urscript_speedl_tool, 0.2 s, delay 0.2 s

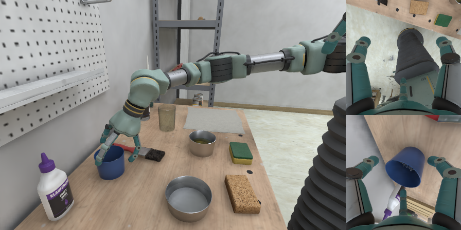R -189 345 477, -47 88 -11, 63 24 -74, 114, tips 0 -66 147, 56 32 147, -56 32 147. L 327 21 283, 0 100 0, -55 0 84, 142, tips 0 82 147, 71 -41 147, -71 -41 147. Camera 415, 0 41 91, 100 -1 0

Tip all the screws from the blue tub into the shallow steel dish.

speedl(in_tool([0.004, -0.002, 0.006, 0.00, 0.00, 0.00]), a=5) # right
rq_move(48) # right
set_thumb([0.000, -0.019, -0.009]) # right
set_index([0.034, 0.023, -0.009]) # right
set_middle([-0.034, 0.023, -0.009]) # right
speedl(in_tool([0.000, 0.000, 0.000, 0.00, 0.00, 0.00]), a=5) # left
rq_move(0) # left
set_thumb([0.000, 0.000, 0.000]) # left
set_index([0.000, 0.000, 0.000]) # left
set_middle([0.000, 0.000, 0.000]) # left
